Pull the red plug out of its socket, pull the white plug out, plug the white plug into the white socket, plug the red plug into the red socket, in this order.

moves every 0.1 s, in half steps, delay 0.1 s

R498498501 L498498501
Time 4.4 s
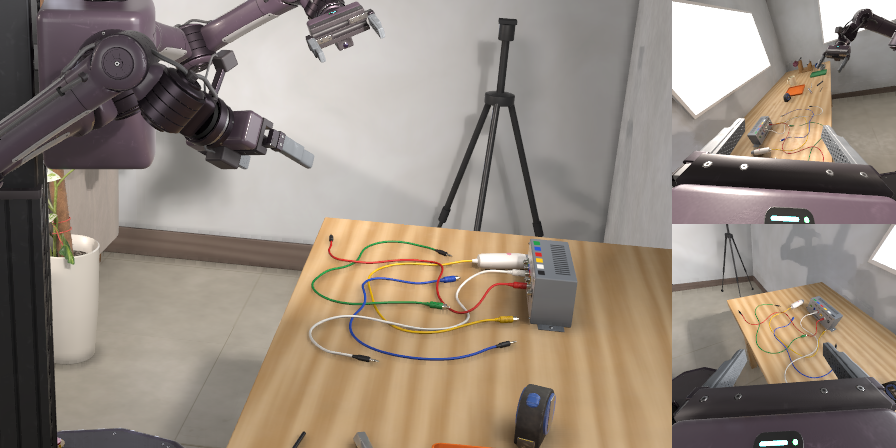C520 R483607608560552561578478441110e377610580 L510587737526519405410540483110e423607818

B502500495
B506498483
B512496466
B518495451
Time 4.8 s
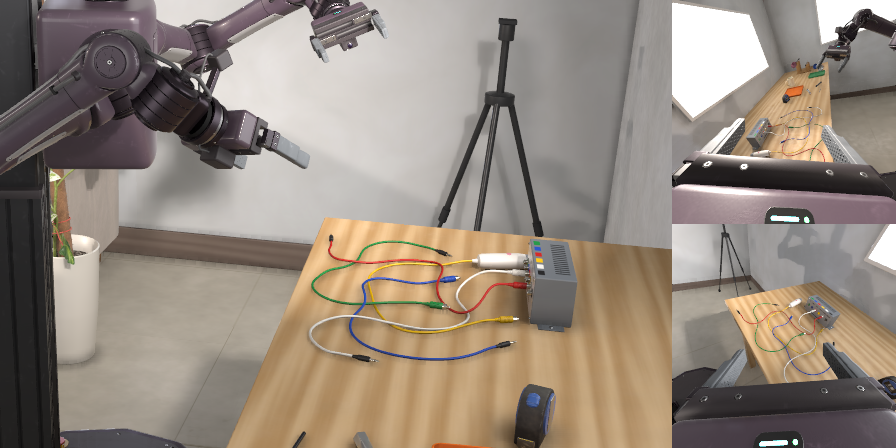C520 R481607605563552558576477439110e376610581 L512586734523519404409540486110e427607817

B522494440
B524492435
B525492434
B523493437
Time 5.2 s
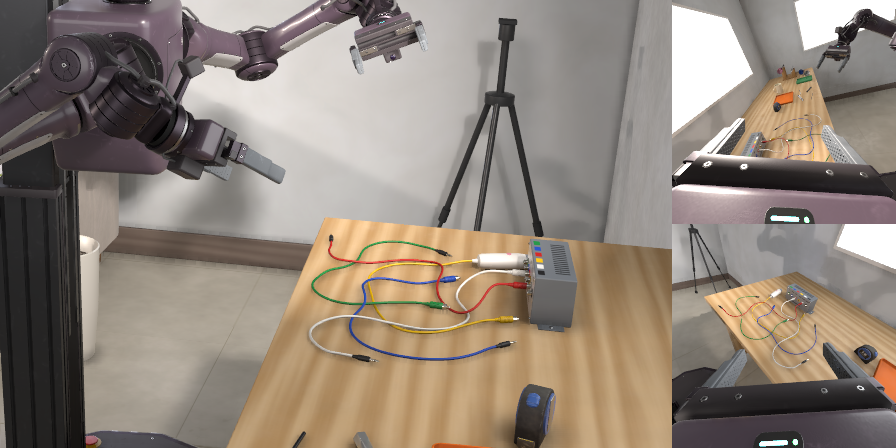C520 R474607588572552546563478426110e367610583 L529587708504519402408539503110e458607807

B520494445
B515495458
L495498503 B509497473
hold
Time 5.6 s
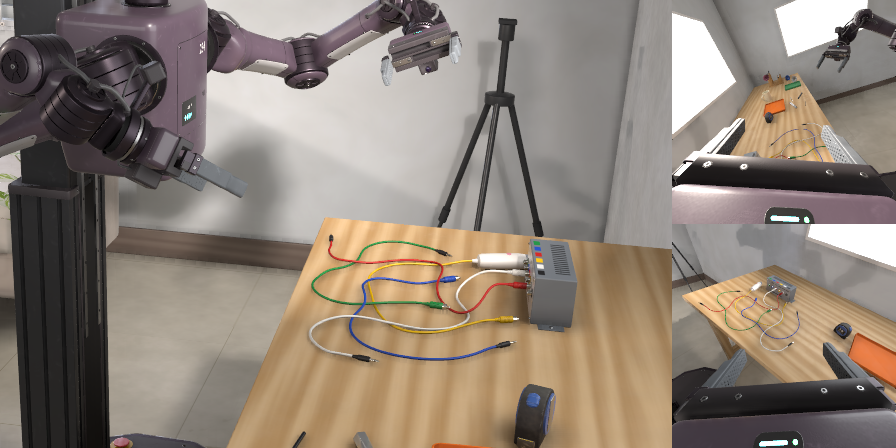C520 R466607574578552535551478417110e358610588 L538587685489519402410539518110e485607793

hold
hold
hold
hold
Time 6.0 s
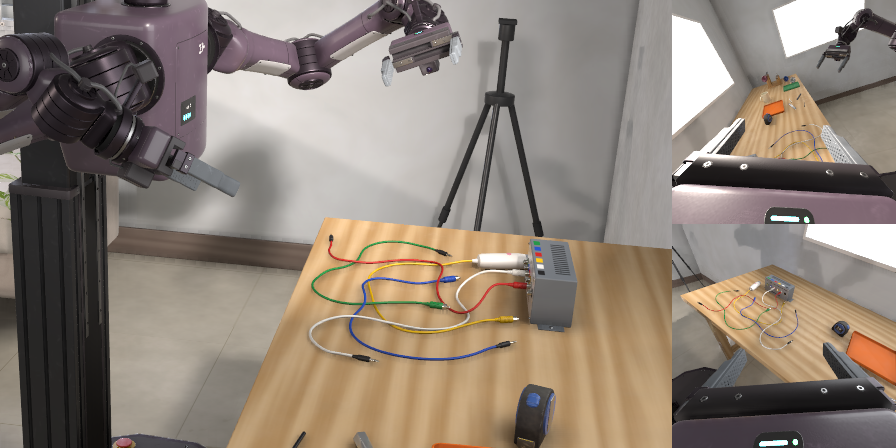C520 R464607575579552534551478417110e357610588 L537586685489519402410540518110e487607791

hold
hold
hold
hold
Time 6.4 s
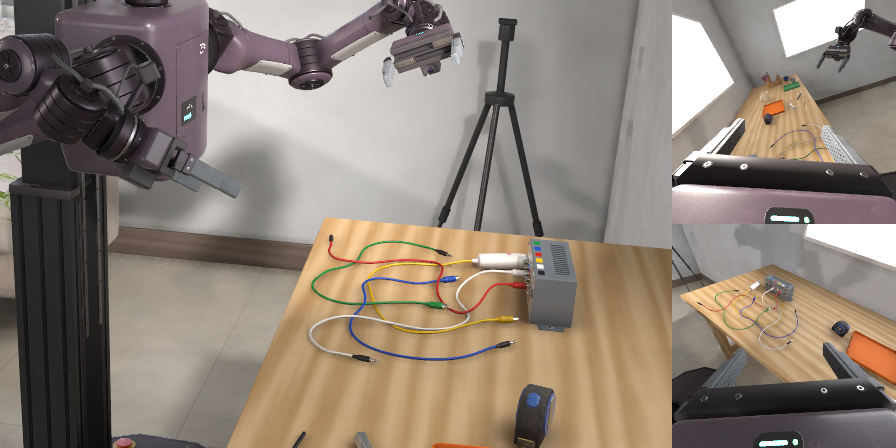C520 R465607574579552534551478417110e357610588 L538587684489519402410539518110e488607791

hold
R507502506501502502460 L502502501501496502460
R518504511501504502460e499488496 L504506499502492507460
R532508519503506505460e498478491 L509512496503484511460
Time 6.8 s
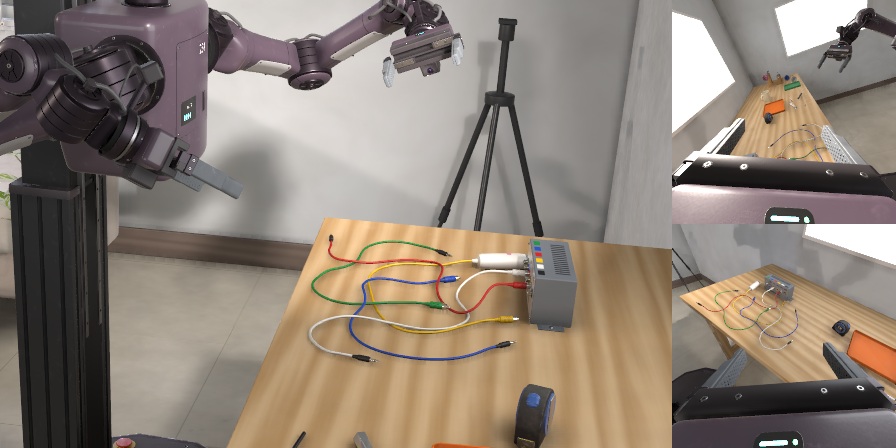C520 R466608575578552533550479416110e357610588 L538587684490519402409538517110e488607791

R548512530506510508500e510486478 L514516494504478516500
R563516536508514510460e528494460 L519522493505474518460
R570518540509516513460e540488447 L521524493507472521460
R573520543508516515460e548480438 L521524493509470521460
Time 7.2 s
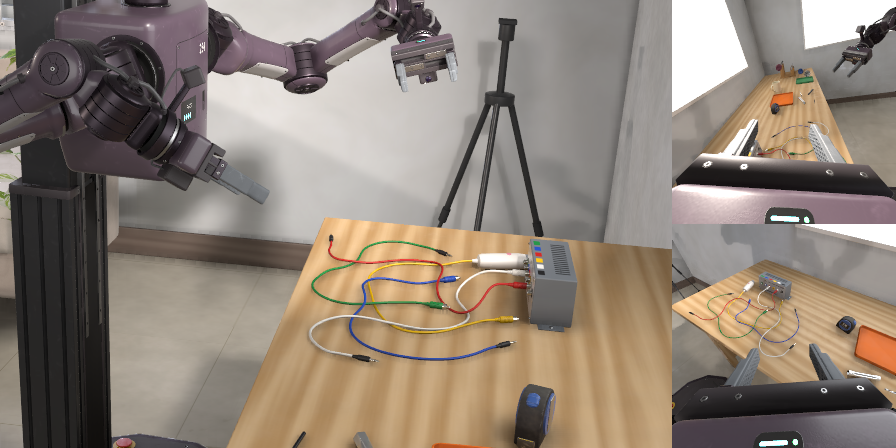C520 R478611581577557530544486411069e359607583 L542592683504523403403526502066e486609792

R573520543508516515460 L521524493509470521461
R574520541508516515471 L518522495507470521500
R573522543510518515500 L518524495506470522500
R573522543510518515500 L518524497506470522500
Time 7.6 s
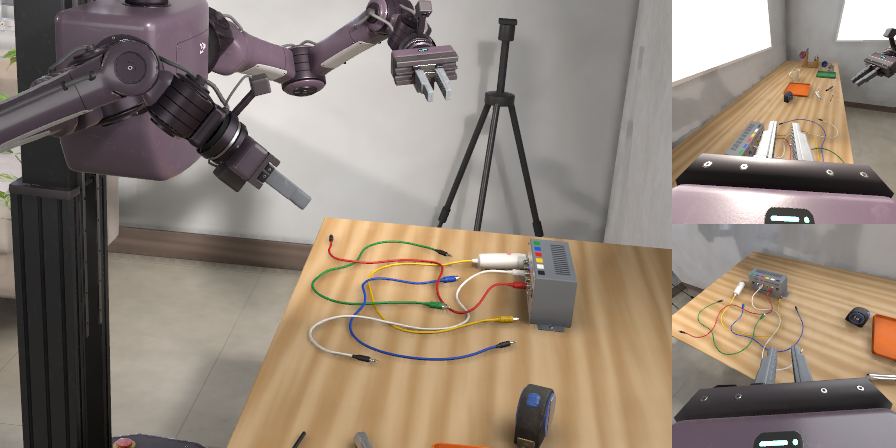C520 R495616591573564525534498406020e372600568 L547597681522531407402510480020e485611792

R573522543508518515500 L518524497507470521500
R573522543509518513500 L516522496507470521500
R573522543509516513500 L516522496507472521500
R573522543506512510500 L515522498509472521500
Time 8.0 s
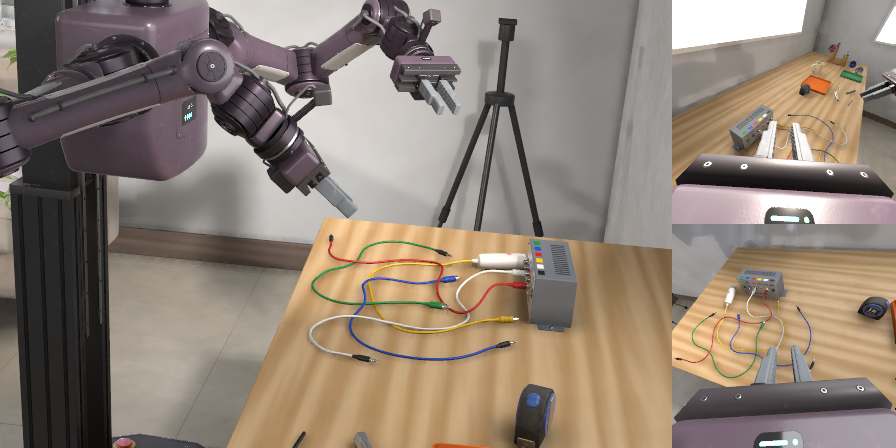C520 R511621600568570521521508403020e395589556 L551603680536540416409495459020e486611790

R573520543504510507500 L515524498509470521500
R573522543504510507500 L518532495507470521500
R573522543504508507500e610472507 L523540492507470521500
R573522543506508508500e607474517 L527544491507470521500
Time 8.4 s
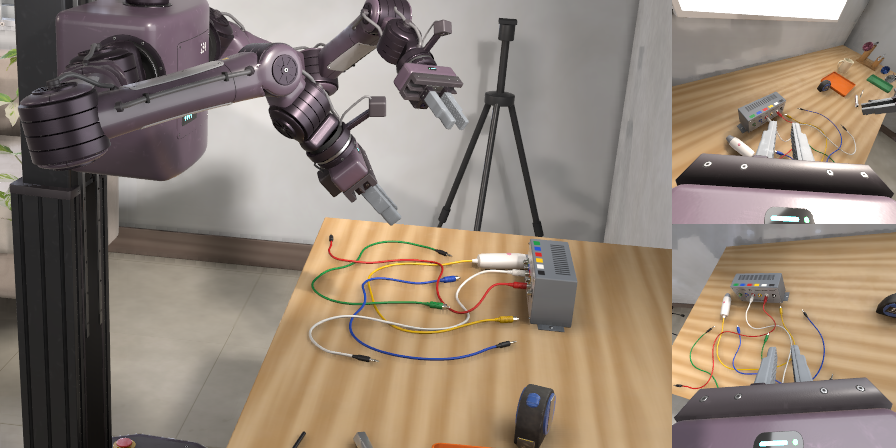C520 R528627610565574519513513402020e420583553 L556609679546551427422484439020e491611786

R574522541506510508500 L527546491508472523500
R572526540506510508500 L525546490508472523500
R572526540504512507500 L523544492507470521500
R571526542506512510500 L519544493507470521500e527482462
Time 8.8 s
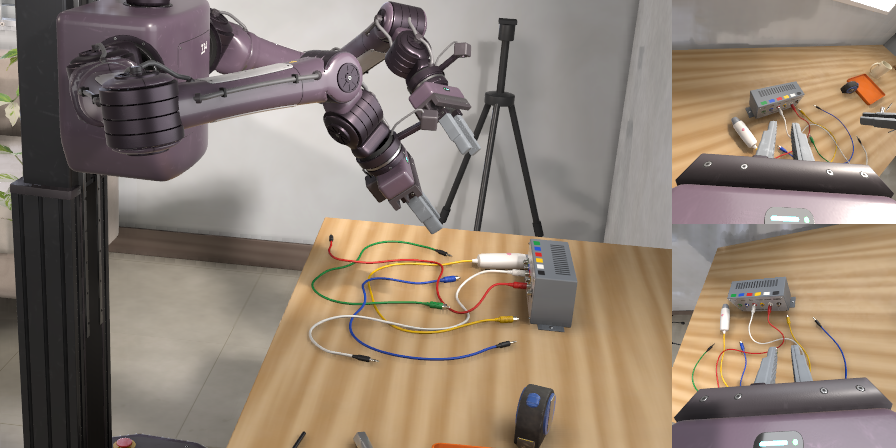C520 R544632619561577518505518402020e442579558 L562620676551563441441476423020e498611777

R571526542506510510500 L519542493509470521500e530464467
R570530540506512510500 L521542493509470521500e530456465
R567536537508512510500 L519542493507472521500e528460460
R562540531506510508500 L519544491507474519500e525458461
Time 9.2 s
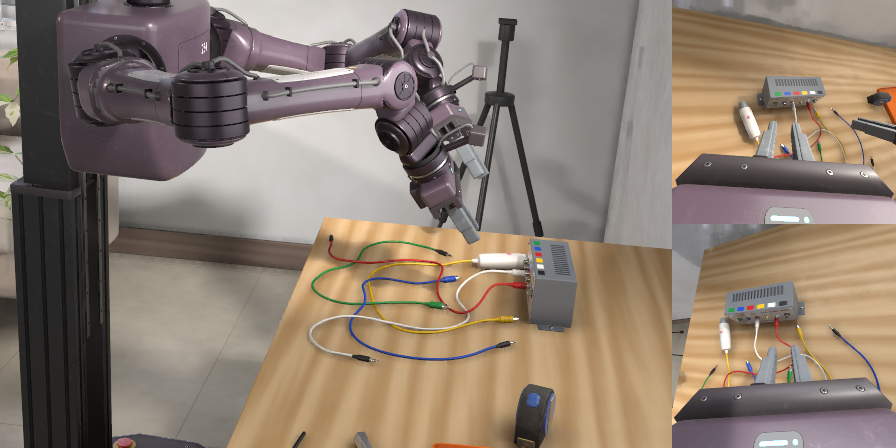C520 R560639628556581516494523403020e461578569 L567630674551574457464473411020e504604769

R555542527503506505500 L522548489505476518500e522462456
R546542521501504502500 L528556487505480514500e518476457
R538542514501504502500 L531562484504486509500
R525532509502504501500 L523548485502490507500
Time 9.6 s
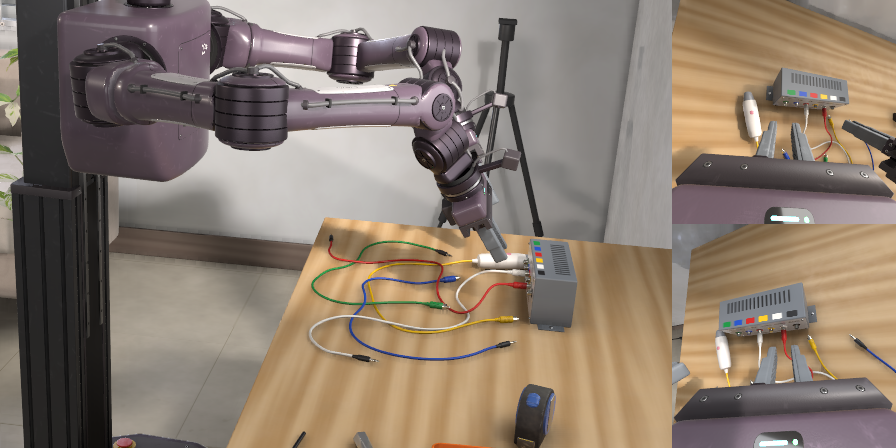C520 R572649633553583516489525404020e473582579 L574642672548582469483474405020e509597761

R511520505 L513530489501494504500
R503506503 L504512495
R500500500500500500500 L498504499
hold
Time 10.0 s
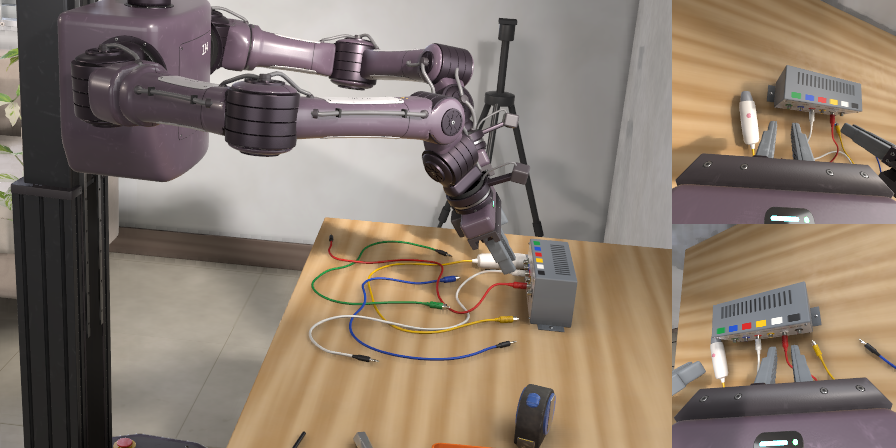C520 R575653634553583515487526404020e476584583 L577648670546584471487474404020e510598755

hold
R498500501
hold
hold
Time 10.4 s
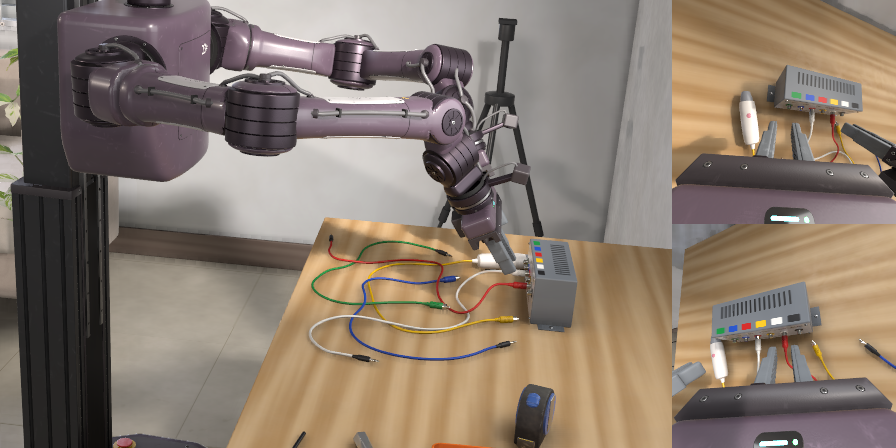C520 R575653634553584516487526404020e476584583 L577648670547584471487474404020e510598755

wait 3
R496496499 L496496501
hold
R496496501
hold
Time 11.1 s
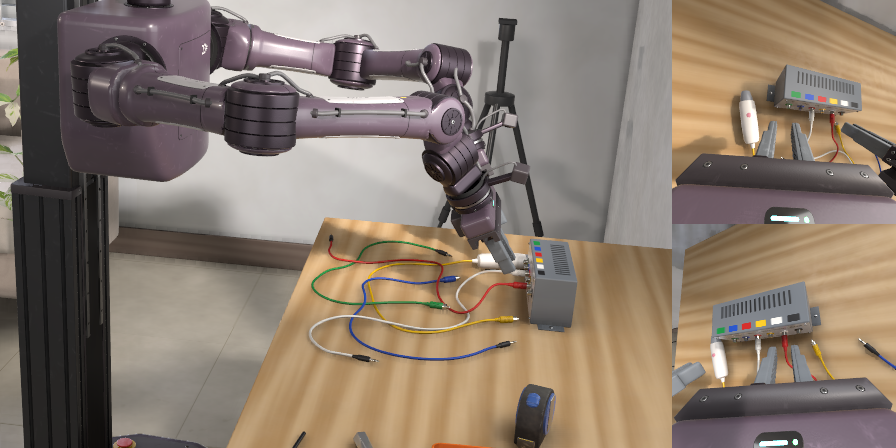C520 R575653634553584516487526404020e476584583 L576648670547584471487474404020e510598755

hold
R502506501
R508514502
R511524505
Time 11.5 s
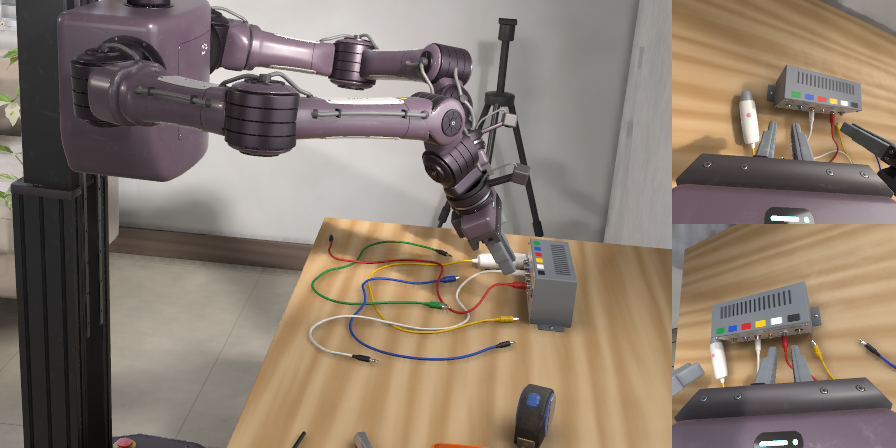C520 R575654634553584516487526404020e476584583 L576648670547584471487474404020e510598755

R515528506
R517530507
R515528504
R513522506
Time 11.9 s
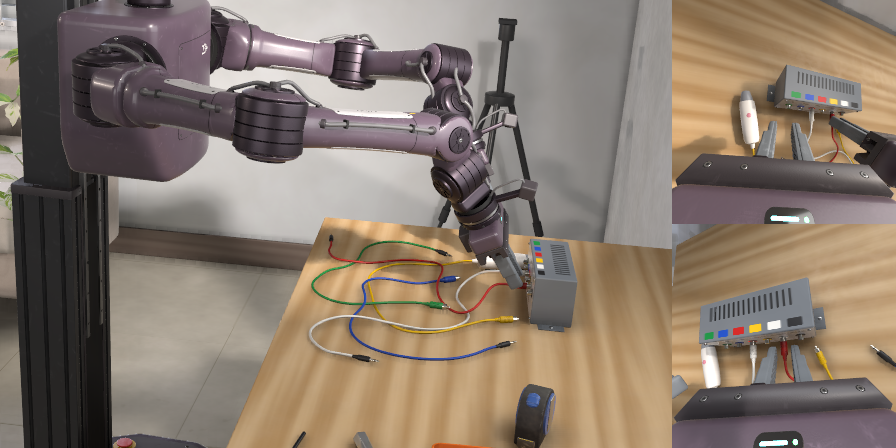C520 R579661636552584516487526404020e479587587 L576648670547584471487474404020e510598755

R507516504
hold
R500500500
hold
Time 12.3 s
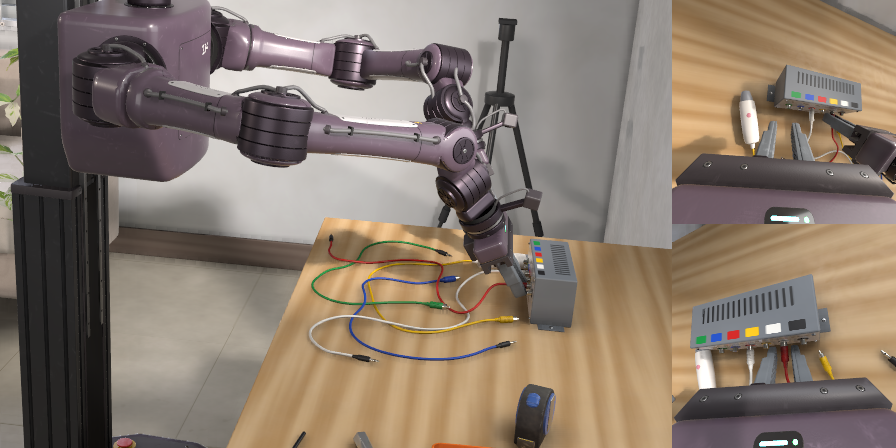C520 R581664636553584516487526404020e480589589 L576648670547584471487474404020e510598755

R498500499
hold
hold
hold
R498498501500500500480
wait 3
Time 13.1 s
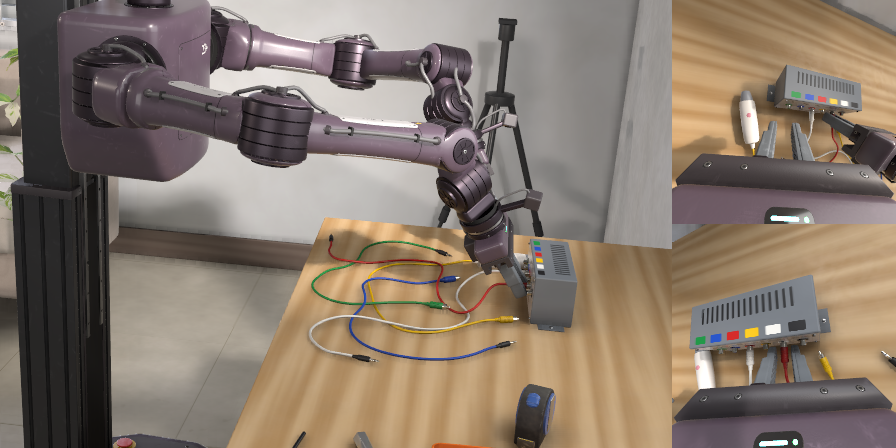C520 R581664636552584516487526404020e481590589 L576648670547584471487474404020e510598755

hold
hold
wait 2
R494496500
R487496503
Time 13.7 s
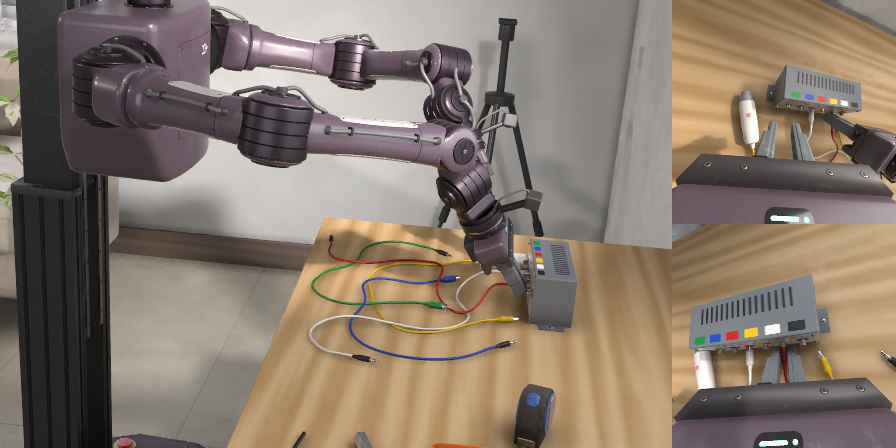C520 R581664636552584515487526404009e481590589 L576648670546584471487474404020e510598755

R479496502
R470496504
R464490505
R468476502
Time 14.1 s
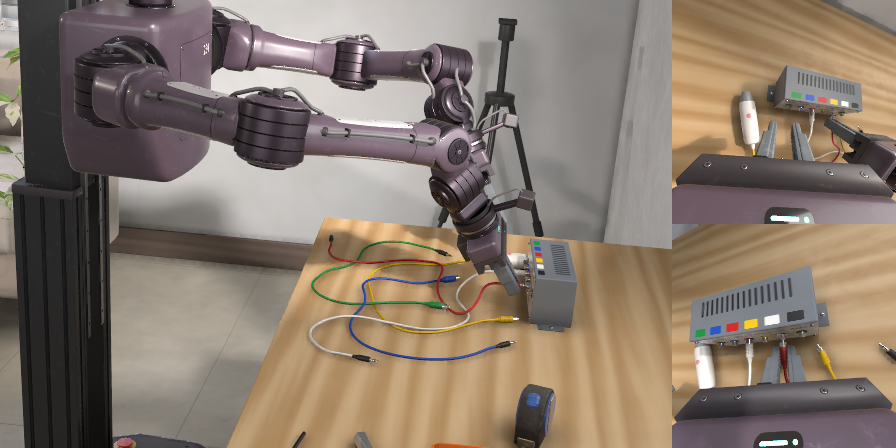C520 R578664637553584516487526404009e479590587 L576648670547584471487474404020e510598756

R476456496 L499502496
R487432486 L502506486
R489424466 L500510469
R484434438 L500514448
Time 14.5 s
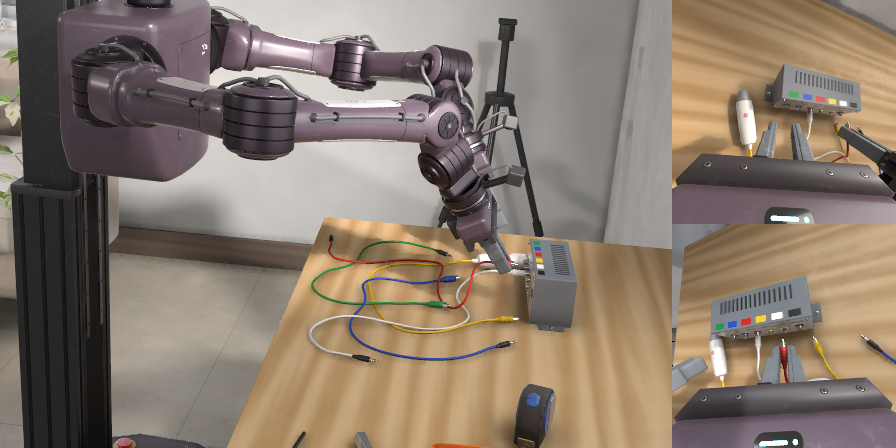C520 R574652634553583516487526404009e476585582 L577649667546584471487474404020e510598754

R481452418e464476463 L501520436
R483472412e464482465 L503524437
R485486427 L505528450502498499500
R490492454 L511528466
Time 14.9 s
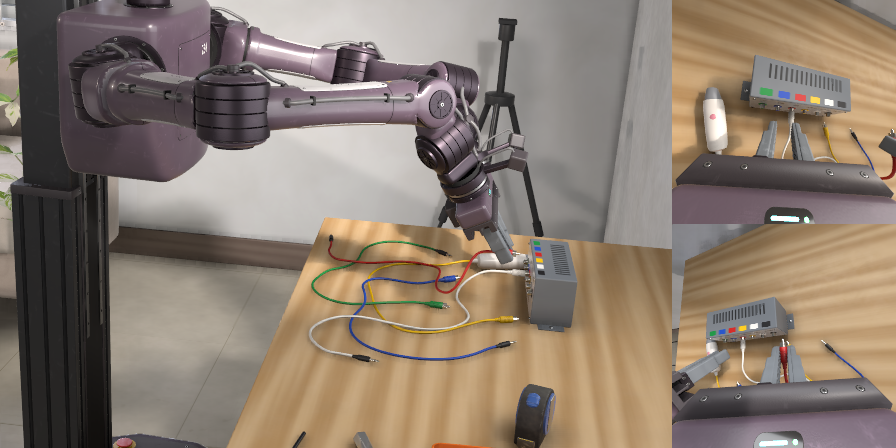C520 R570644617553584516487526404009e468580574 L578654654546584471487474404020e512599743

R494494478 L514530479
L518532488
R498496499 L515528492
L512520495
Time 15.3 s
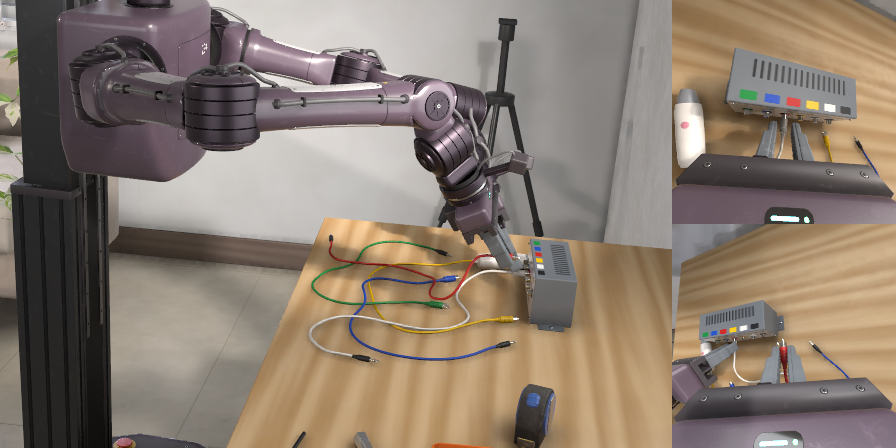C520 R570643612552584516487526404009e465580571 L582661649547584472488475404020e511601734

L505512497
L500506500
hold
L499498502
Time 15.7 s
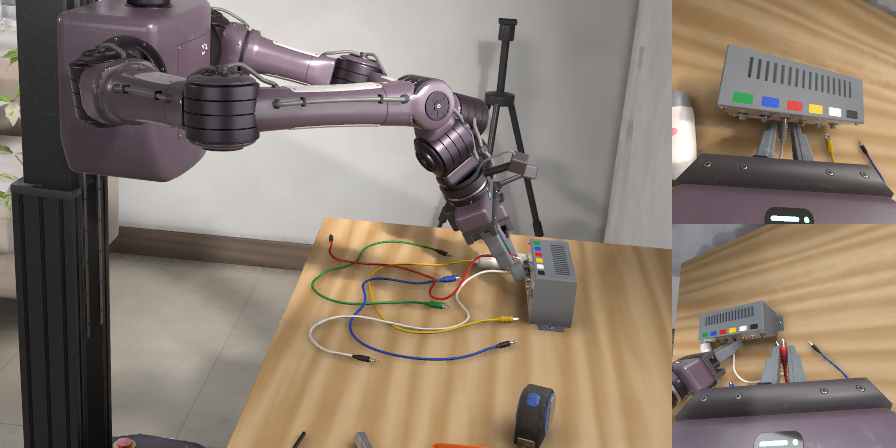C520 R570643612552584516487526404009e464580571 L583664648547584472488475404020e511602732

hold
L498498501
hold
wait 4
R497498503 L498498506
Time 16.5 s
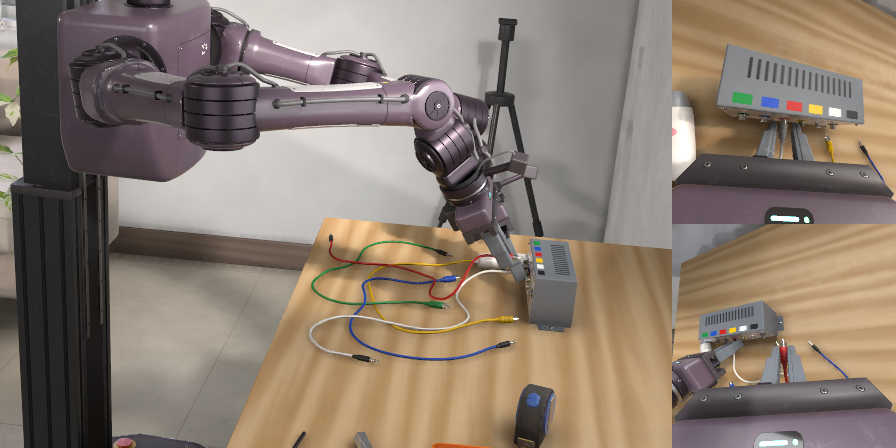C520 R570643612552584516487526404009e465580571 L583664648547584472488475404020e511602732

hold
R499498504
hold
hold
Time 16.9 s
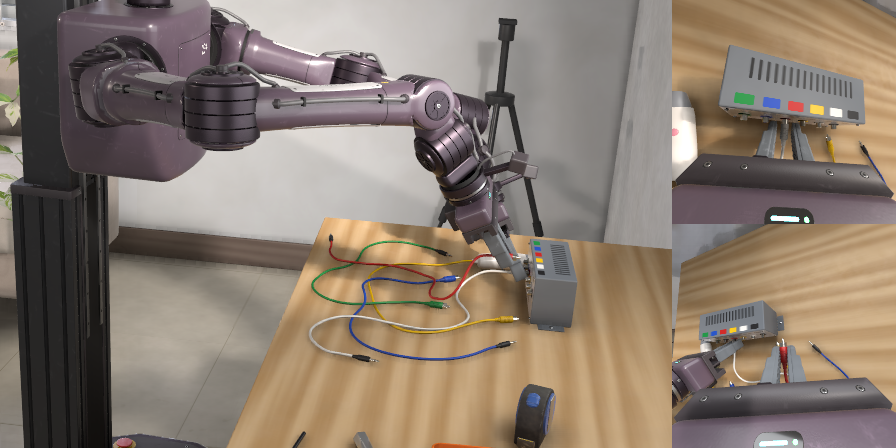C520 R570643612552584516487526404009e465580571 L583664649547584472488475404020e511602732

L498498501498500499480
hold
L497498503500500500500
hold
hold
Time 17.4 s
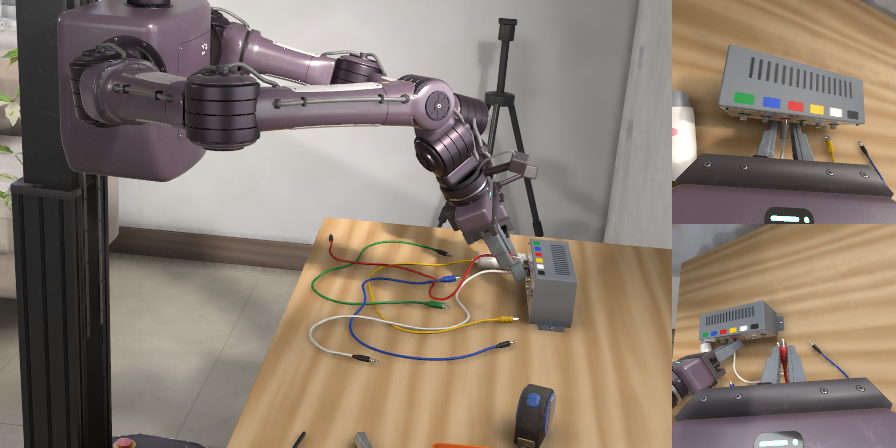C520 R570643612552584516487526404009e465580571 L583664649547584472488474404020e511602733

hold
hold
L493498504
L484498504
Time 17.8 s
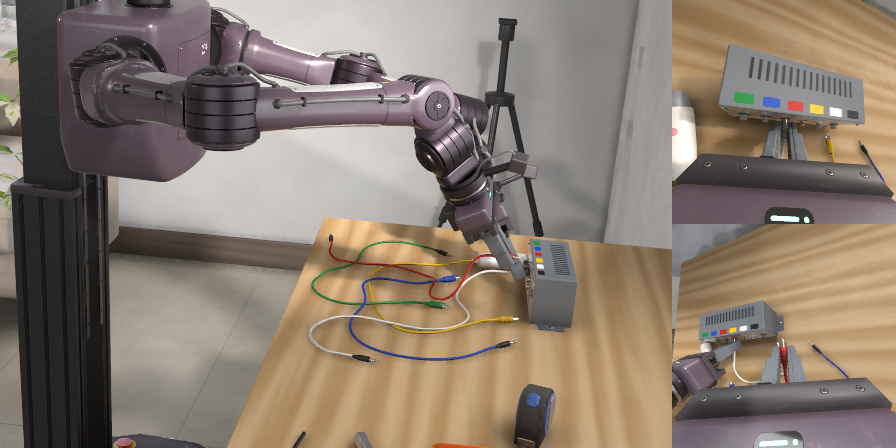C520 R570643612552584516487526404009e465580571 L583664648547584472488475404010e511602733

L476498506
L467496506
L466488497
L475482485
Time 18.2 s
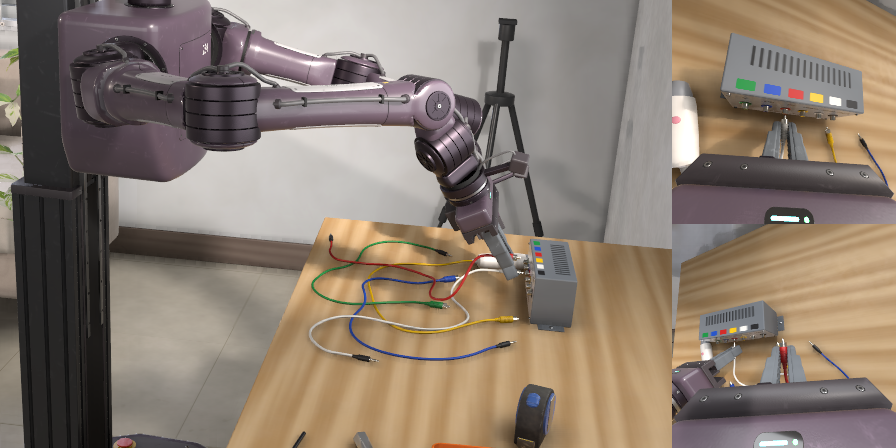C520 R569643612553584516487526404009e465580571 L579664649547583472488475404010e511603735

L480482466
L486488453
L490502452
L496518462498500499500
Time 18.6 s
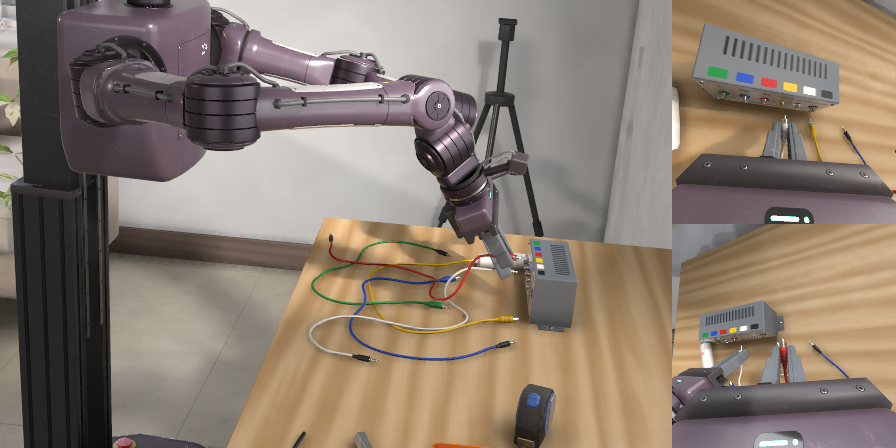C520 R570643612552584516487526404009e465580571 L575661640547584472488475404010e511602730

L504516478
L510506494
L506500500
L502500501
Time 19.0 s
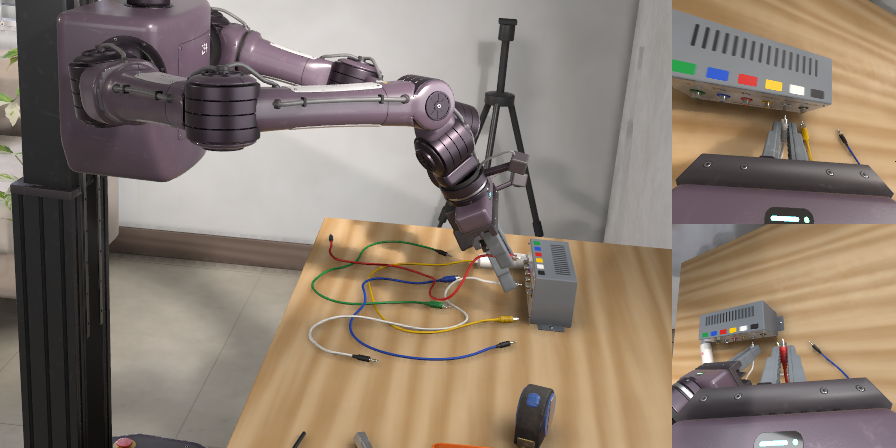C520 R570643612552584516487526404009e465580571 L577664636547584471488474404010e510602723

L499498502
hold
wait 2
L499498502
L503498503
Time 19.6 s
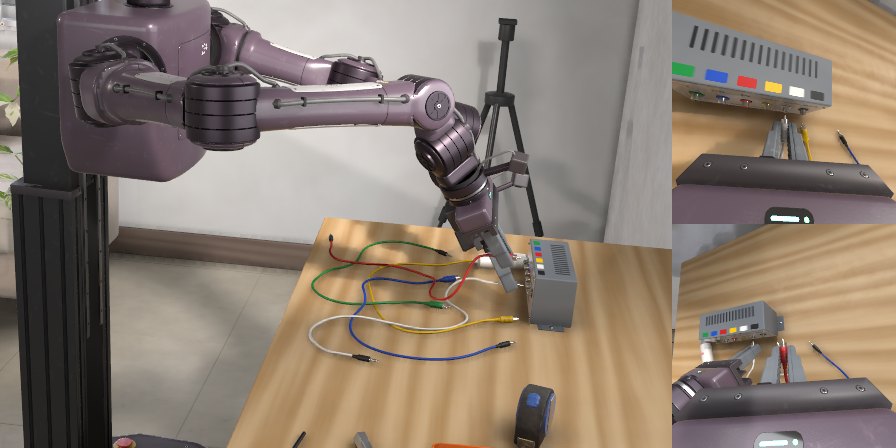C520 R570643612552584516487526404009e465580571 L577664636547583471488474404010e510602723

L508498502
L513498499
L517496498
L518496501
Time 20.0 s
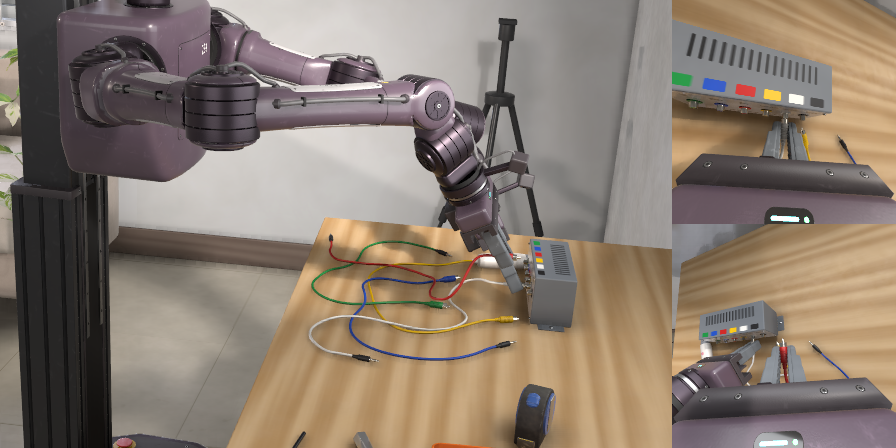C520 R570643612552584516487526404009e465580571 L580664635547584471488474404010e509602721

L518496501
R499500502 L521498499
L521498499
hold
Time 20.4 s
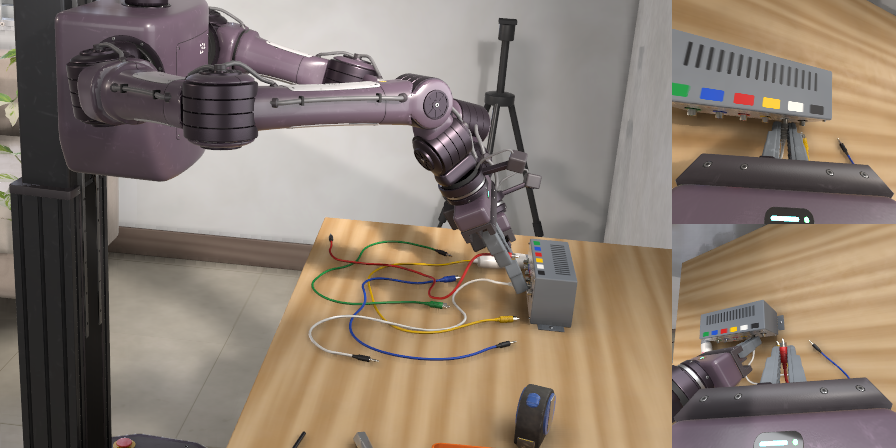C520 R569642612553584516487526404009e465580571 L581664635546584471488474404010e509601718

hold
L506498502
L497498503
L495498503
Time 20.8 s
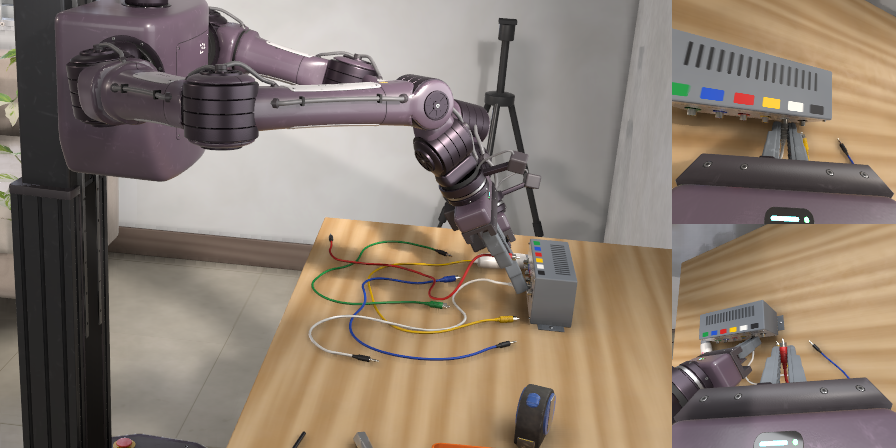C520 R570643612552584516487526404009e465580571 L581664635546584471488474404010e509601718

hold
hold
hold
hold
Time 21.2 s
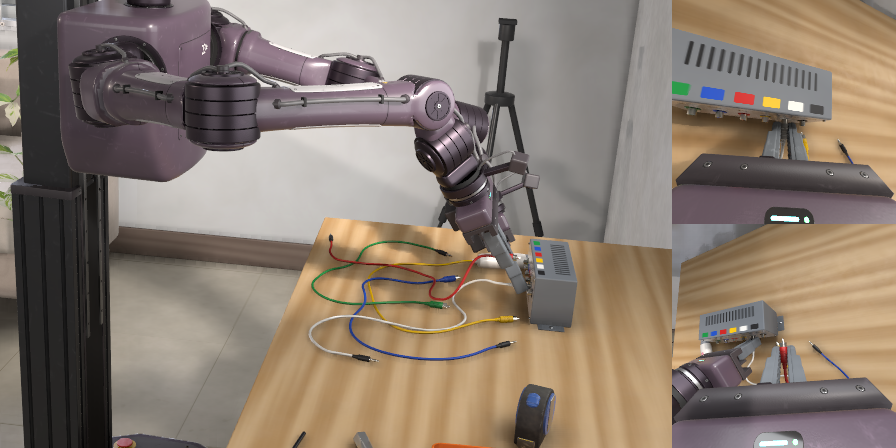C520 R570643612552584516487526404009e465580571 L581664635547583471488474404010e509601720

hold
L495496503
hold
hold
L493496504500502500511
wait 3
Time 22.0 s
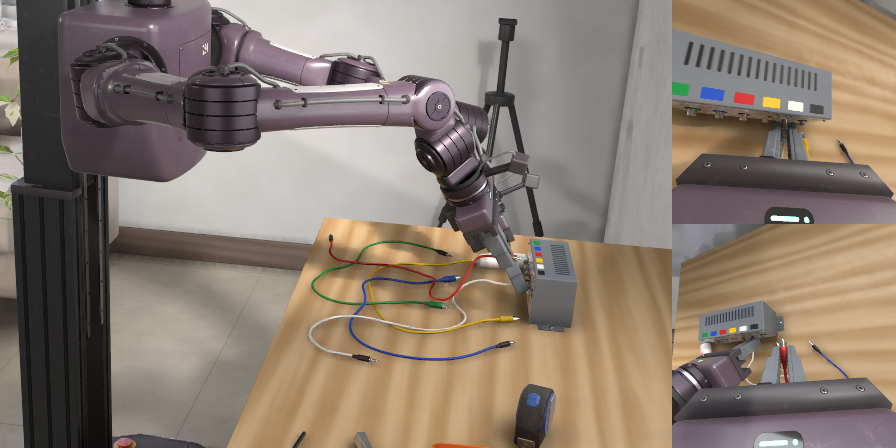C520 R570643612552584516487526404009e465580571 L581664635547583471487474404010e509601720

L499498504
hold
L497494503
L490482508
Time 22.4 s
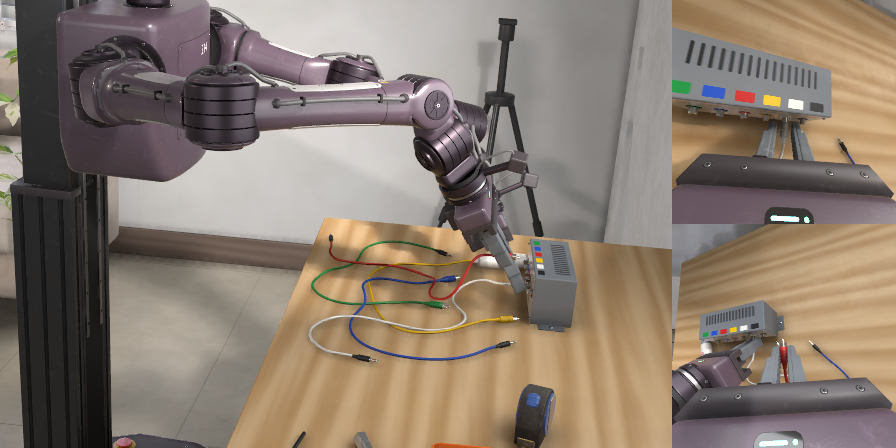C520 R569643612553584516487526404009e465580571 L581664635547583471487474404021e509601720

L479466517
L472450526
R497498510 L474450543
R501500521 L482462566
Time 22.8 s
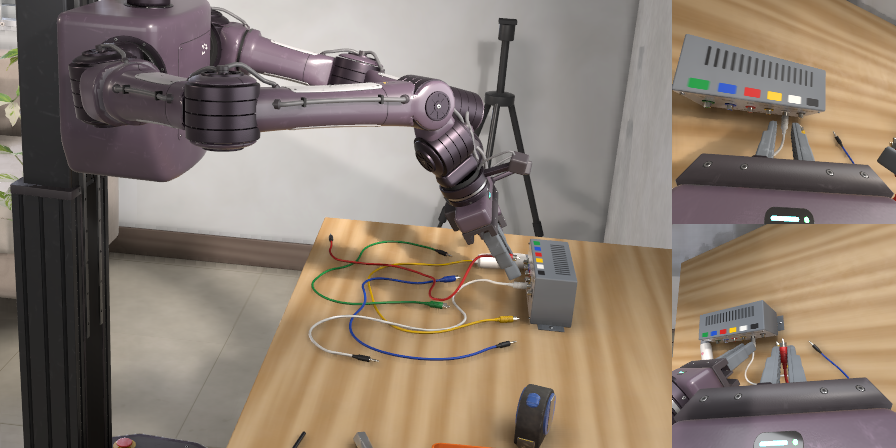C520 R570643612552584516487526404009e465580571 L577657638547583471487474404021e511600726

R504504545 L495474586
R509508573 L504486599499500502500
R512510592 L508492606
R512512599 L508494606
